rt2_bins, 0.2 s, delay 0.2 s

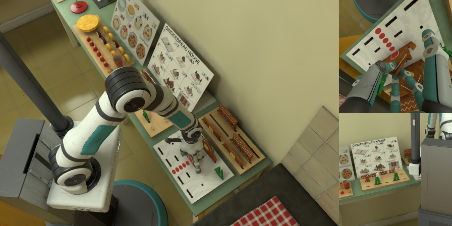R 442 216 125, 1 0 -100, 79 61 1, 4, tips 0 -10 146, 91 -29 145, 6 8 147, -6 8 147, -89 -29 145. Base. Camera 463 -302 1370, -9 50 -86, 99 9 -6

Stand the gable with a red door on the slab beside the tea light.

0 128 128 128 128 128 128 250 128 119 133 128 128 128 133 134 132 124 134 132 128 128 128 128 128 128
